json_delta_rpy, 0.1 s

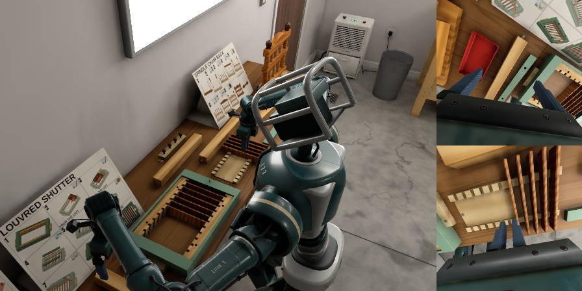R 329 -324 85, 0 3 -100, -1 -100 -3, 13. L 410 413 186, 1 0 -100, 26 -97 0, 110. Base. Camera -104 829 1075, 34 -70 -63, -89 -46 3

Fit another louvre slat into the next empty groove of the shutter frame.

{"right": {"position": {"x": 0.3, "y": -3.9, "z": -7.1}}}
